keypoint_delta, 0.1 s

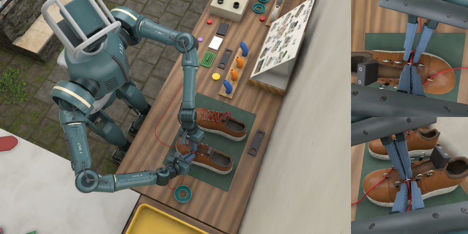R 45 1312 416, 61 53 60, 79 -33 -51, 9. L 58 1300 448, 14 91 -38, -79 34 51, 2. Base. Camera 1392, -2 90 43, 100 2 0

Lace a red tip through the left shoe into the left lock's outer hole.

R500500500492503505508496495 L500499501505499499498502503 B500500500
